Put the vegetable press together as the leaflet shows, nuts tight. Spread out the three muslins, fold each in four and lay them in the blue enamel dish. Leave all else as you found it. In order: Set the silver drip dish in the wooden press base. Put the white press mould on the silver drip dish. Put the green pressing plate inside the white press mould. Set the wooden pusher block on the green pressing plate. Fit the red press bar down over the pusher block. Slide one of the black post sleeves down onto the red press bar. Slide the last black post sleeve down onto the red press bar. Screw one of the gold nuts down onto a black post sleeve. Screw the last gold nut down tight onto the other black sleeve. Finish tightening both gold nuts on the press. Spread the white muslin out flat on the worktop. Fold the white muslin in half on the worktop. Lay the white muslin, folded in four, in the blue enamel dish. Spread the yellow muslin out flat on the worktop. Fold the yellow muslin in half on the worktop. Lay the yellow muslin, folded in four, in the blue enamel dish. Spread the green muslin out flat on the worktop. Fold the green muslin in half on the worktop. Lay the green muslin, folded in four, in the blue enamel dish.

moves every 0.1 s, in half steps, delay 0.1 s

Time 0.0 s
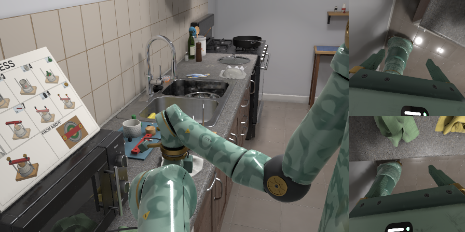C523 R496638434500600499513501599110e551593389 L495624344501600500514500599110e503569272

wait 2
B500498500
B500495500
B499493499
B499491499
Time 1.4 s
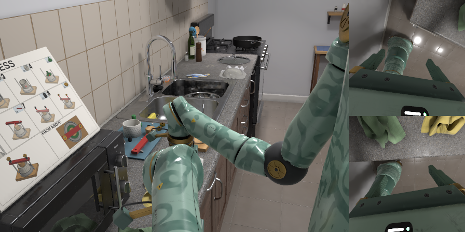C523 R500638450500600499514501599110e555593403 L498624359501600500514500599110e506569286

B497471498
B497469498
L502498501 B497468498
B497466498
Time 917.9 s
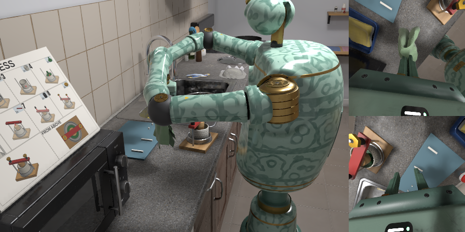C523 R480637589500600500411500454039e536569634 L484622541500600500600500499002e489585471

L501488498
hold
hold
hold
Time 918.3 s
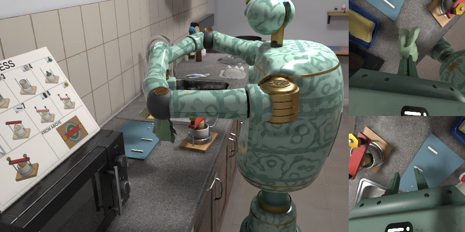C523 R480637589500600500411500454039e536569634 L484620541500600500600500504002e489584471

hold
hold
L500498500500498500500
hold
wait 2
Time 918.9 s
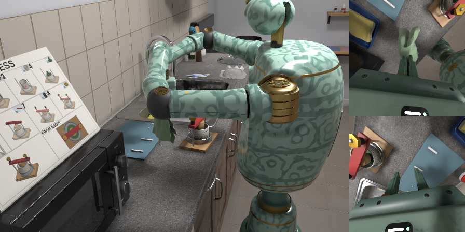C523 R480637589500600500411500454039e536569634 L484620541500600500600500504002e489583471

hold
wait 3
R501494496496506499500 L498496499501496502500
R500488492492512500497 L491492496501490502500
R499482488487520499500 L484486494500484500500
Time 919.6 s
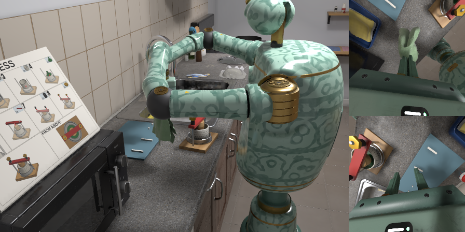C523 R480637589500600498410500457039e536569634 L484619541500600500600500506002e489583471

R500478484485526498500 L481484492500480500500
R499478482482528496500 L480482493500480500500
R499478482481528497500 L480482493500478500500
R499478482481528497500 L480484495500478500500e501490496
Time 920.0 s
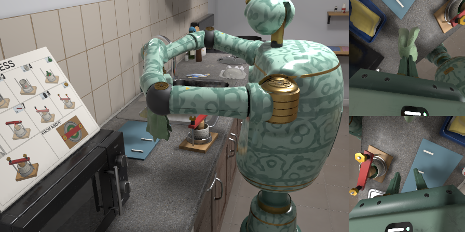C523 R480633585501599487403497475036e537568635 L479616539500600500598500520002e489580470

R501478479481528497497 L480484495500478500500
R500480477482528496497 L480484493501478502500
R500482477482528496500 L480486493501478502500
R500484477481528499500e511498510 L480488493500478500500
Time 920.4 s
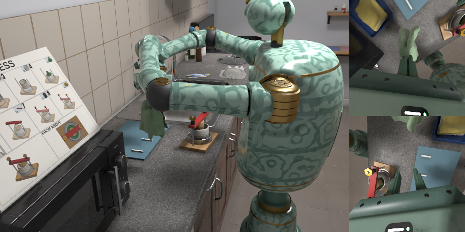C523 R479628581499596473400498495033e539568637 L475613538500600500593500536002e489576470

R501486479481528499500e516496512 L480486495500478500500
R501488479482528501500 L481486497501478502500
R502490477482528503500 L482490496500478500500
R502488475481526507497 L480490495500478500500
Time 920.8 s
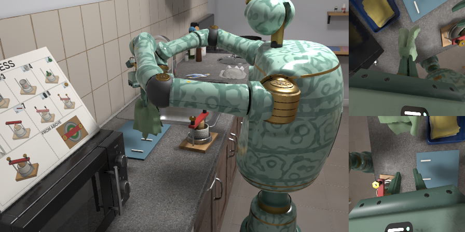C523 R479626576492592461401499517033e542567640 L470611537500600500586500551002e489574470

R506490476482526509500 L482492494500478500500
R508490475482526511500 L482490496501478502500
R509488473482526511500 L482490496501478502500
R511488472482526509500 L482492496500480500500
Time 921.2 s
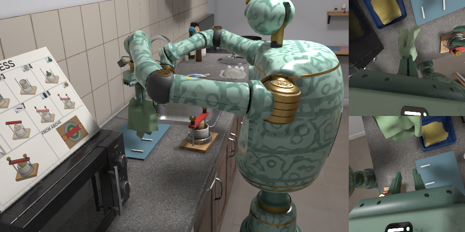C523 R480624571478585453407496536030e547569644 L466609536499600500577501564002e490571470

R511490472480528509500 L482494496500478500500
R511492472482528509500 L482492496500478500500
R513492470482526509497 L482492496501478502500
R510490468482526511500 L482492496501478502500
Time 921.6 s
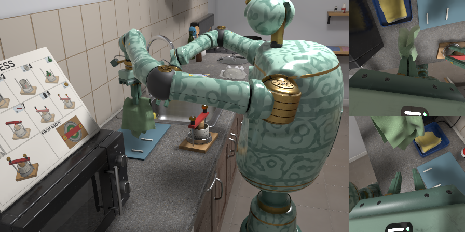C523 R483622565462576448416496555029e552569647 L462608535500600500565500576002e490568471

R510492468482526511500 L482494496500478500500
R508494469482526511500 L485494498500478500500
R505496470482526511500 L485494498500478500500
R500496467485526514500 L483496498501478502500
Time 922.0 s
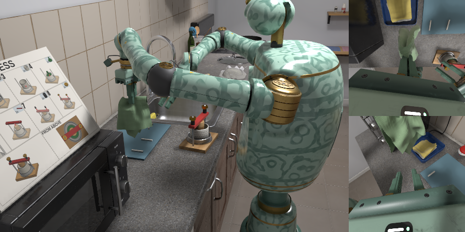C523 R484620558446566447429498570027e553571648 L458606535500600499552501585002e491567472

R499498463486524518500 L485496498502480501500
R496498462486524518500 L487498497500484500500
R494496460487526520500 L491498498500488500500
R493498456487526520500e450558459 L496498501500492500500
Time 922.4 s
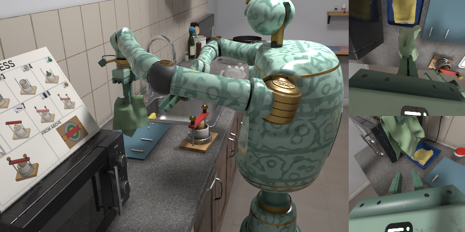C523 R484620550430553452443498582027e548581646 L455606535500600499540501592002e491565474

R493498456487526520497e449556453
R494500462489520515500
R497500472492514510500
R499498488496508507500
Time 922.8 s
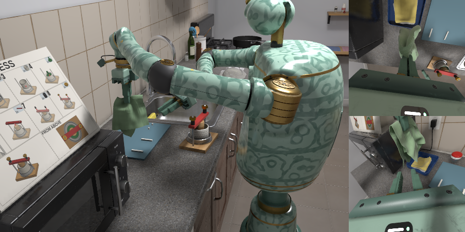C523 R482620541417539461458500591024e537594635 L455606535500600500538500593002e491565474

hold
R502500499
hold
hold
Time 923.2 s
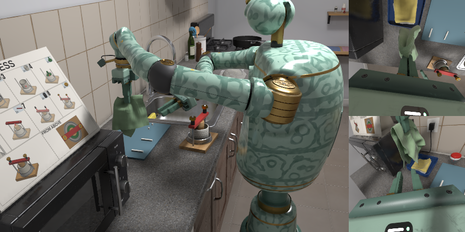C523 R482620541415537462459500591024e536595634 L455606535500600500538500593002e491565474

hold
hold
hold
hold
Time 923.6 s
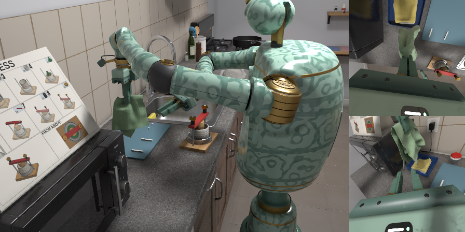C523 R482620541415537462459500591024e536595634 L455606535500600500538500593002e491565474

hold
hold
hold
hold
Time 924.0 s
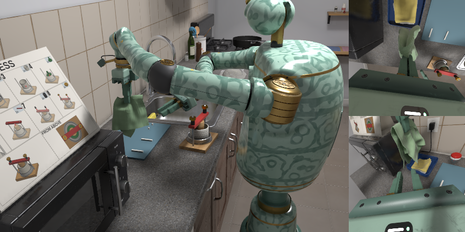C523 R482620541415537462459500591024e536595634 L455606535500600500538500593002e491565474

hold
hold
hold
hold
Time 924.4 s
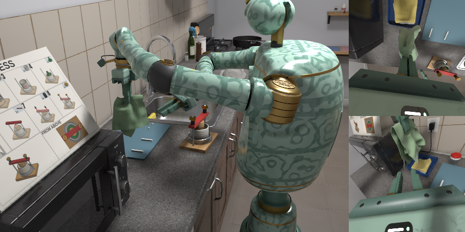C523 R482620541415537462459500591024e536595634 L455606535500600500538500593002e491565474

hold
R499502496500502500500
R496504491499506502500
R492508486497510505500
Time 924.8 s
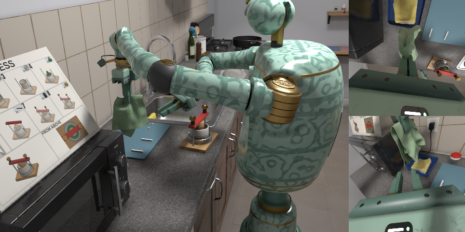C523 R482620541415537463460500592024e536596634 L455606535500600500538500593002e491565474

R489510482498512507500
R487510483498512509500
R485510483498512509500
R484510486498514509500
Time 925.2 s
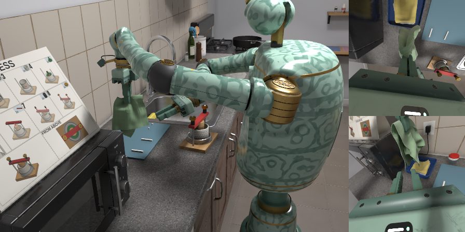C523 R479623537410531470469500595024e531604626 L455606535500600500538500593002e491565474

R484508488498514509500
R482508488498512507500e488522468
R480508487497508505500e489512472
R479506489499506504500e491506480
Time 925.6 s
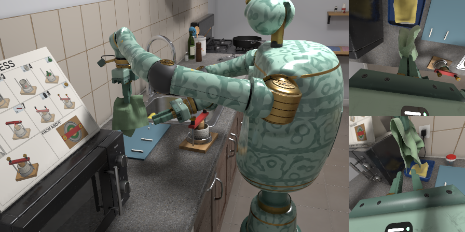C523 R475624534406527477477500597024e529609620 L455606535500600500538500593002e491565474

R478506493501504502500
R476506496500504500500
R477504498
R481504499499502502500
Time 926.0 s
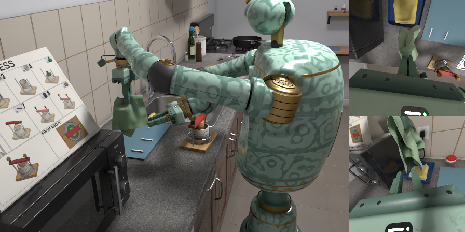C523 R470626533405525481480500598024e528609616 L455606535500600500538500593002e491565474

R485502500
hold
hold
hold
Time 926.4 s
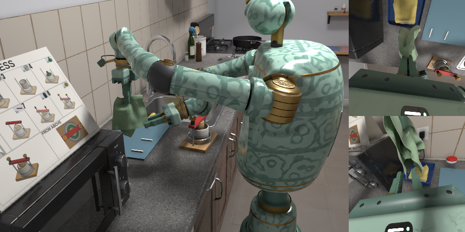C523 R467626533405524481481500598024e527610616 L455606535500600500538500593002e491565474

hold
R500498500500500500477
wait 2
R502500499
hold
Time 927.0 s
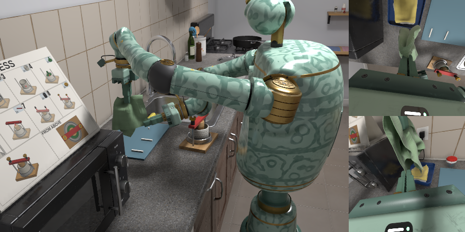C523 R467626533405524481481500598002e527609616 L455606535500600500538500593002e491565474

hold
hold
hold
hold
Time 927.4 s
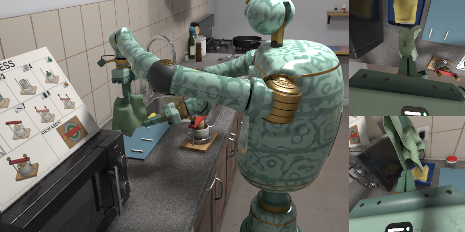C523 R467626533405524481481500598002e527610616 L455606535500600500538500593002e491565474

R504494499 L504496499
R508488498 L508490498e499504496
R512480499501498498500e496488501 L514484496e500496492
R514474498e495484503 L517480494
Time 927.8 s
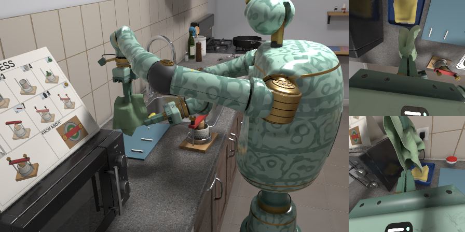C523 R468625532405525481480500598002e527610616 L456605534500600500538500593002e491565474

R516472498501498498500e496488501 L517478495
R518474497e498492501 L517478495
R516474498499500498500e498492501 L517478495
R516474498499500498500 L515478496500502500500
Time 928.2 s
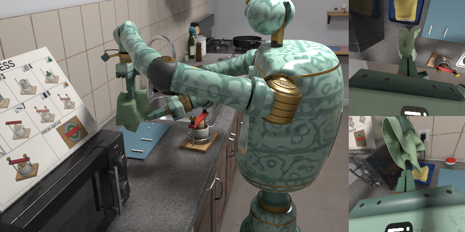C523 R472619532406527480479500598002e526606616 L459600533500600500538500593002e492561471

R514480498501498498500 L514484496
R510484499 L510488497
L506492498
R502496499
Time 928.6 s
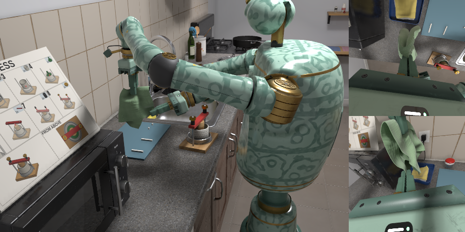C523 R474616532406528479478500598002e526606616 L461597533500600500539500592002e492559470

hold
hold
hold
L502500501500500500528
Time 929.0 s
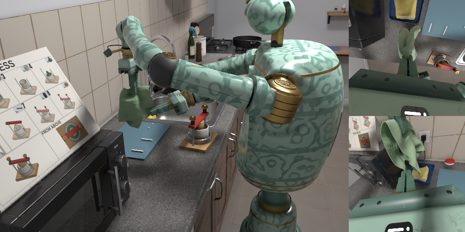C523 R474615532406528479478500598002e526606616 L461597533500600500539500592002e492559470

hold
hold
L500498500
hold
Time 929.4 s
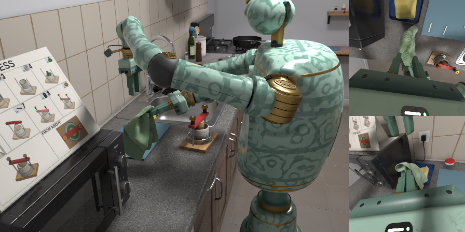C523 R474615532406528479478500598002e526606616 L462597533500600500539500592030e492559470

hold
hold
hold
hold
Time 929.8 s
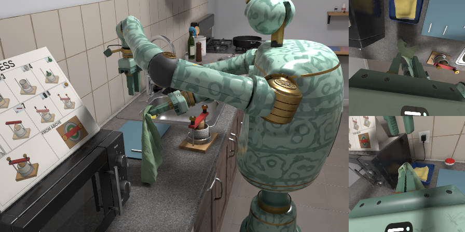C523 R474615532406528479478500598002e526606616 L461597533500600500539500592030e492559470

L500490494500504500500
L498480486502508499497
L496470478502512499500
R500498500 L494468470500516500500
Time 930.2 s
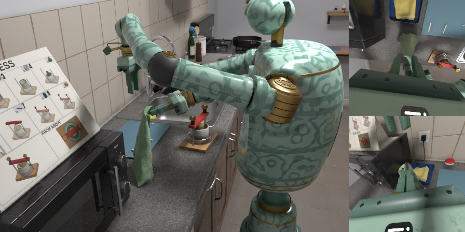C523 R474615532406528479478500598002e526606616 L461594531500600501542499591027e493558469

R501492504501496496500 L496476468501518502500
R504486509504492491500 L498490469503520505500
R508478514505488486500 L501498471506520507500
R509472518506486482500 L503500470506520507500
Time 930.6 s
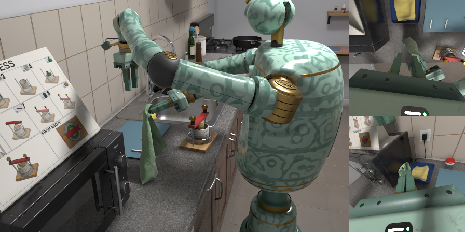C523 R475613534409534475473499596002e527601620 L460590524497600503556499583027e492558461

R509468518507484480500 L505500470506522509500
R511470518507482480500 L507502471506522509497
R511472518507482480500 L511504470506520507500e499530455
R508472516508482481500e518442530 L513506472508520506500
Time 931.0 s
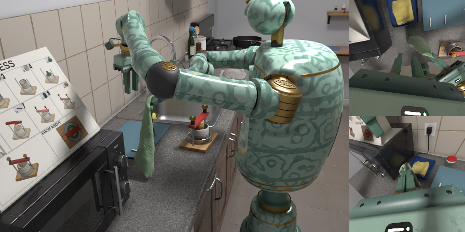C523 R476607537417546468463499593002e529592626 L461591518492599508567499574024e492561453

R508472514508484481500 L515508471506520509500
R508472514507484480500 L519510470506520507500
R510476514509484481500 L519510477505516505500
R507476513512482482500 L512508484503512503500
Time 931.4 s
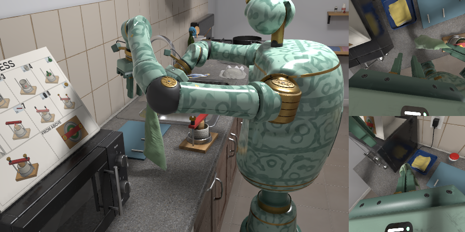C523 R478602541429559462452499588002e532581632 L465593512488598515577499564024e492568443

R505478513512484482500 L506504492
R505478513514484482500 L504502499500502500500
R505478513516486483500
R505478513516486483500
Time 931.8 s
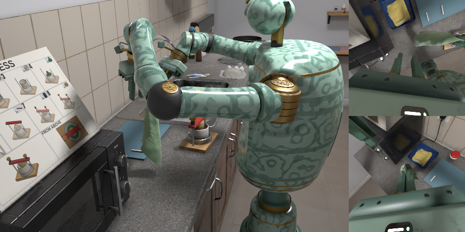C523 R479597544442571460442498581002e534573633 L466594511488598517580500560024e493570440

R505480513514484484500
R505480513514484484500
R505480513516486483500 L500498500
R505480511516486483500
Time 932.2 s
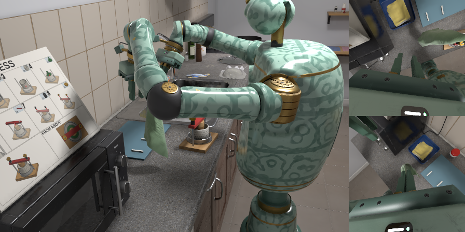C523 R480593547456582464433496574002e534566632 L466594511488598516580500561024e493570440

R504482509514484484500
R505482511514484484500
R503482512515484486500
R503482512517484485500
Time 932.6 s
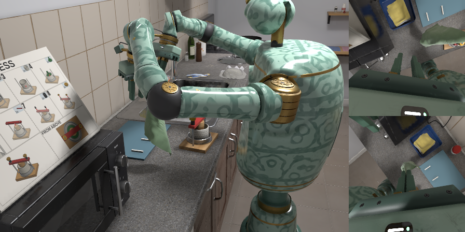C523 R481589549470590469424497565002e533560628 L466594511488598516580500561024e493570440

R503484510516486483500
R502484508514486484500
R502488506512488489500
R501492504508492492500
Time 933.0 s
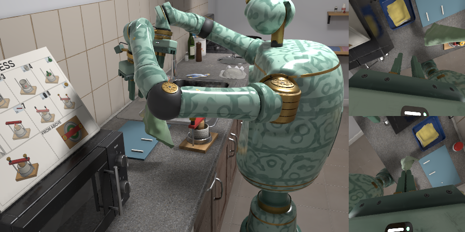C523 R481586551484596477417500556002e531555622 L466594511488598516580500561024e493570440

R501494502505496495500
hold
hold
hold
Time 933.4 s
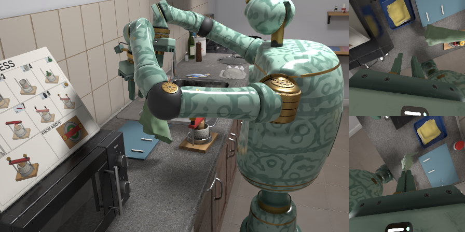C523 R481585551487597479416500554002e530553619 L466594511488598516580500561024e493570440

hold
hold
hold
hold
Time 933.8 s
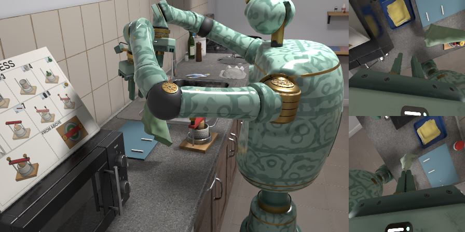C523 R481585551487597479416500554002e530553619 L466594511488598516580500561024e493570440

hold
hold
hold
hold
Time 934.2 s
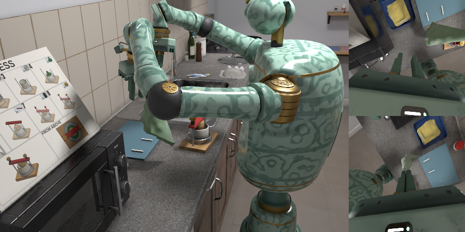C523 R481585551487597479416500554002e530553619 L466594511488598516580500561024e493570440

hold
hold
hold
hold
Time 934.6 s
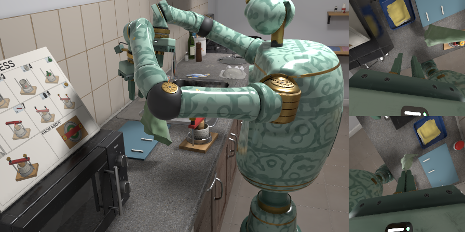C523 R481585551487597479416500554002e530553619 L466594511488598516580500561024e493570440

hold
hold
hold
hold
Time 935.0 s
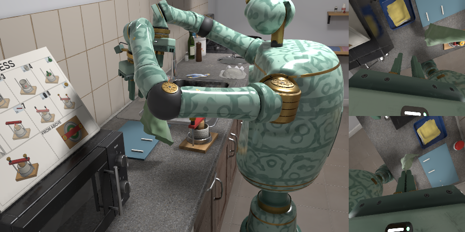C523 R481585551487597479416500554002e530553619 L466594511488598516580500561024e493570440

hold
hold
hold
hold
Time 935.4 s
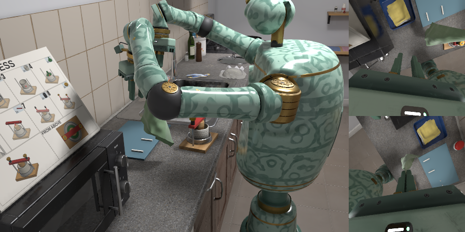C523 R481585551487597479416500554002e530553619 L466594511488598516580500561024e493570440

hold
hold
hold
hold
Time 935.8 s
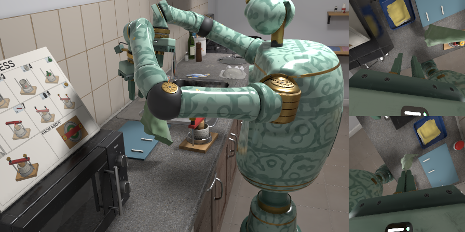C523 R481585551487597479416500554002e530553619 L466594511488598516580500561024e493570440

hold
R502500499502492501500
R500500500502486501500
R500500500504478501500
R500498500504472501500
